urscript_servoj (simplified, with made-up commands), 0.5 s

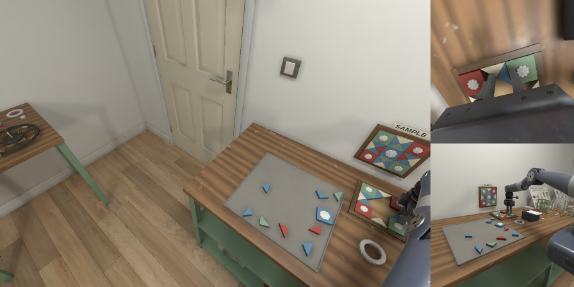R joints 9 86 16 -6 76 80, 742 -138 34, 3 -12 -99, -100 -3 -2, 33. Torso joints 541. Base. Camera 5 206 771, 55 46 -70, 65 -76 0
servoj([0.1655, 1.4955, 0.2793, -0.1127, 1.3213, 1.4027])
rq_move(178)
set_torso([0.541])
set_base([0.000, 0.000, 0.0000])

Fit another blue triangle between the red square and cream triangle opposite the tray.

servoj([0.1012, 1.3328, 0.5357, -0.1203, 1.2175, 1.3676])
rq_move(134)
set_base([0.000, 0.000, -0.0003])
